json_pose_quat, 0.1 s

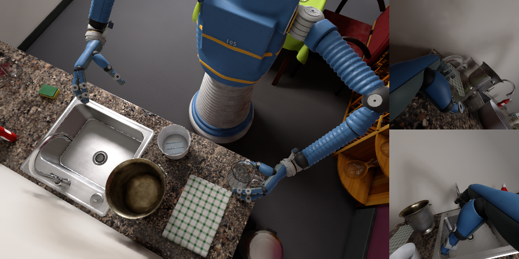R 678 -411 1207, 41 66 -62, 91 -36 22, 154, tips 26 -17 196, 37 167 199, 7 168 200, -22 168 194. L 706 326 993, 21 -95 -21, -98 -22 0, 109, tips 27 -12 199, 37 -147 203, 7 -147 199, -22 -148 193. Camera 1021 230 2220, -33 -16 -93, -45 89 1
{"right": {"position": [0.678, -0.411, 1.207], "rotation": [0.156, -0.719, -0.542, -0.406], "gripper": 0.154, "thumb": [0.026, -0.017, 0.196], "index": [0.037, 0.167, 0.199], "middle": [0.007, 0.168, 0.200], "ring": [-0.022, 0.168, 0.194]}, "left": {"position": [0.706, 0.326, 0.993], "rotation": [0.390, 0.607, -0.488, 0.490], "gripper": 0.109, "thumb": [0.027, -0.012, 0.199], "index": [0.037, -0.147, 0.203], "middle": [0.007, -0.147, 0.199], "ring": [-0.022, -0.148, 0.193]}}

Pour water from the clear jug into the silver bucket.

{"left": {"position": [0.709, 0.325, 1.001], "rotation": [0.390, 0.609, -0.487, 0.489], "gripper": 0.094, "thumb": [0.028, -0.034, 0.197], "index": [0.037, -0.146, 0.203], "middle": [0.007, -0.136, 0.199], "ring": [-0.022, -0.147, 0.193]}}
